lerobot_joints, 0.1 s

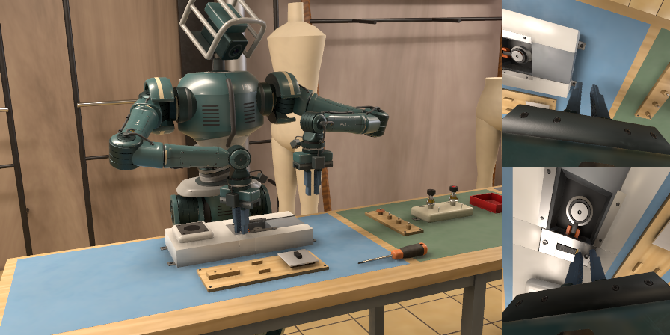R joints 73 27 -94 109 -108 84 -41, 375 -56 62, 0 0 -100, 83 56 0, 14. L joints 64 53 -71 129 77 -97 73, 342 185 135, -1 -1 -100, -1 100 -1, 17. Torso joints 457. Base. Camera 1665 -469 556, -92 32 -23, 34 94 -3
{"right_j1.pos": 72.9, "right_j2.pos": 26.8, "right_j3.pos": -93.8, "right_j4.pos": 108.8, "right_j5.pos": -108.2, "right_j6.pos": 84.0, "right_j7.pos": -40.7, "right_grip.pos": 13, "left_j1.pos": 64.0, "left_j2.pos": 53.0, "left_j3.pos": -71.3, "left_j4.pos": 128.5, "left_j5.pos": 77.1, "left_j6.pos": -96.9, "left_j7.pos": 72.7, "left_grip.pos": 15, "t1.pos": 456.5, "forward.pos": 0.0, "left.pos": 0.0, "turn_left.pos": 0.0}

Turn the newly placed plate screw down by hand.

{"right_j1.pos": 75.1, "right_j2.pos": 26.6, "right_j3.pos": -96.5, "right_j4.pos": 108.7, "right_j5.pos": -107.0, "right_j6.pos": 81.9, "right_j7.pos": -69.0, "right_grip.pos": 13, "left_j1.pos": 64.1, "left_j2.pos": 53.0, "left_j3.pos": -71.3, "left_j4.pos": 128.4, "left_j5.pos": 77.1, "left_j6.pos": -96.9, "left_j7.pos": 72.6, "left_grip.pos": 15, "t1.pos": 456.4, "forward.pos": -0.1, "left.pos": -0.2, "turn_left.pos": 0.0}
